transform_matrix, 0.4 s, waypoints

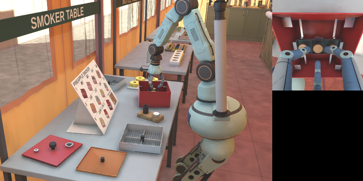R 309 -175 116, 1 0 -100, -27 -96 0, 47, tips 0 -32 146, 27 16 147, -27 16 147. Base. Camera 46 1593 785, 20 -91 -37, -97 -22 2
matrix: 0.963 -0.269 0.005 0.309 -0.269 -0.963 -0.001 -0.175 0.005 0.000 -1.000 0.116; gripper: 0.047; thumb: 0.000 -0.032 0.146; index: 0.027 0.016 0.147; middle: -0.027 0.016 0.147
base: 0.000 0.000 0.000

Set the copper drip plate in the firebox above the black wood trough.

matrix: 0.990 -0.141 0.007 0.337 -0.141 -0.990 -0.005 -0.120 0.007 0.004 -1.000 0.154; gripper: 0.051; thumb: 0.000 -0.034 0.146; index: 0.029 0.016 0.147; middle: -0.029 0.017 0.147
